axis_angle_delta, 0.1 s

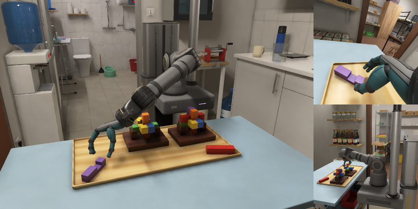R 523 -430 871, 40 -30 -87, -61 -79 0, 47, tips 13 10 105, 18 69 105, 4 69 106. Base. Camera 1185 -461 1274, -89 29 -35, 31 95 0

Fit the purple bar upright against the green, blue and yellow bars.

position: 0.0 0.0 -0.5; rotation: 0.00 -0.89 -0.46 0.1; gripper: 4.6; thumb: 0.0 0.1 0.0; index: 0.0 -0.1 0.0; middle: 0.0 -0.1 0.0
base: 0.0 0.0 0.0
